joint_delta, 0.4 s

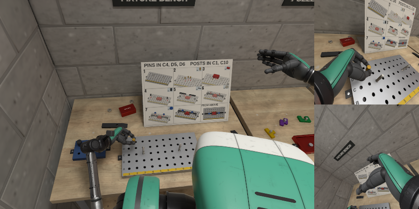R joints 64 59 -19 103 -79 54 -111, 522 -196 505, 12 98 -17, 99 -12 4, 96, tips 15 -12 123, 21 106 124, 4 106 125, -13 107 122, -28 104 102. L joints -4 20 31 117 72 -81 14, 422 291 92, 7 -76 -64, -100 -9 0, 3, tips 15 -33 124, 16 -57 125, 6 -45 63, -10 -42 56, -22 -42 51. Torso joints 301. Base. Camera -111 177 888, 70 1 -71, 5 -100 4

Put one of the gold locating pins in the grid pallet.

R500500500500501500500500 L620497307436498473462497t501489497i502511496m500500499r499499500l500500500 B500500500
